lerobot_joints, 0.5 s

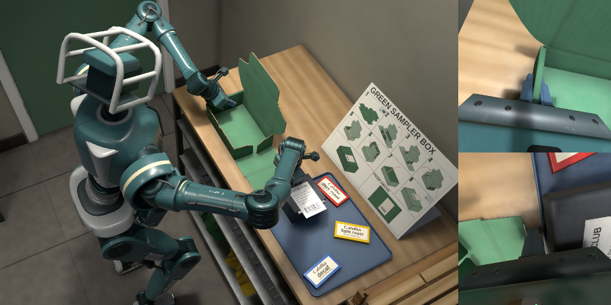R joints 108 48 -120 96 -80 72 -139, 485 -267 19, 0 1 -100, 3 -100 -1, 0. L joints 100 39 -115 124 -137 69 -83, 488 128 34, 65 -3 -76, -4 -100 1, 9. Torso joints 362. Base. Camera -161 -985 1490, 30 51 -81, 88 -47 3
{"right_j1.pos": 107.7, "right_j2.pos": 48.4, "right_j3.pos": -120.2, "right_j4.pos": 96.3, "right_j5.pos": -79.7, "right_j6.pos": 72.0, "right_j7.pos": -138.8, "right_grip.pos": 0, "left_j1.pos": 100.5, "left_j2.pos": 39.4, "left_j3.pos": -115.4, "left_j4.pos": 123.6, "left_j5.pos": -137.3, "left_j6.pos": 68.7, "left_j7.pos": -82.7, "left_grip.pos": 8, "t1.pos": 362.2, "forward.pos": 0.0, "left.pos": 0.0, "turn_left.pos": 0.0}

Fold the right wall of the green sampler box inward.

{"right_j1.pos": 107.9, "right_j2.pos": 48.3, "right_j3.pos": -121.0, "right_j4.pos": 96.8, "right_j5.pos": -80.0, "right_j6.pos": 71.2, "right_j7.pos": -137.7, "right_grip.pos": 0, "left_j1.pos": 100.2, "left_j2.pos": 39.6, "left_j3.pos": -115.6, "left_j4.pos": 123.7, "left_j5.pos": -138.5, "left_j6.pos": 68.4, "left_j7.pos": -82.4, "left_grip.pos": 6, "t1.pos": 361.3, "forward.pos": -0.1, "left.pos": -0.1, "turn_left.pos": 0.0}
